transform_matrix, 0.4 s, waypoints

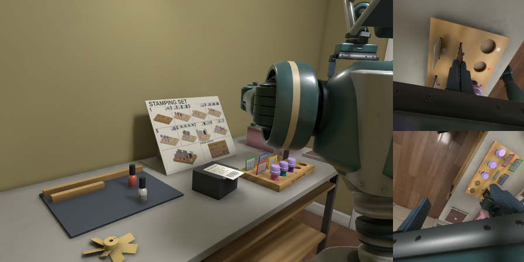R 411 -69 379, 0 0 -100, 0 100 0, 110. L 595 51 96, 0 0 -100, -64 -77 0, 0. Base. Camera -521 349 414, 97 8 -24, 9 -99 5
right matrix: -1.000 0.000 0.001 0.411 0.000 1.000 0.000 -0.069 -0.001 0.000 -1.000 0.379; gripper: 0.110
left matrix: 0.771 -0.637 -0.004 0.595 -0.637 -0.771 0.001 0.051 -0.004 0.001 -1.000 0.096; gripper: 0.000
base: 0.000 0.000 0.000

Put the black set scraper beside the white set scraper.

right matrix: -1.000 0.000 0.000 0.411 0.000 1.000 0.000 -0.068 0.000 0.000 -1.000 0.379
left matrix: 0.769 -0.639 0.003 0.596 -0.639 -0.769 -0.001 0.052 0.002 -0.001 -1.000 0.093
